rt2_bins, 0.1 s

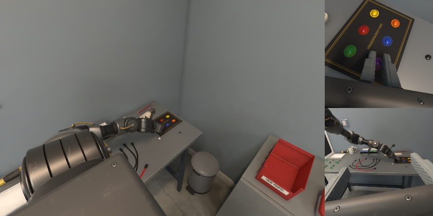R 482 -114 412, -20 98 -7, 97 21 15, 110. L 522 601 36, 72 24 -65, 31 -95 0, 13. Camera 105 67 710, 50 61 -61, 78 -63 0

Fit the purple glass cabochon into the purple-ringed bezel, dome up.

0 128 128 128 128 128 128 0 128 128 127 128 128 128 227
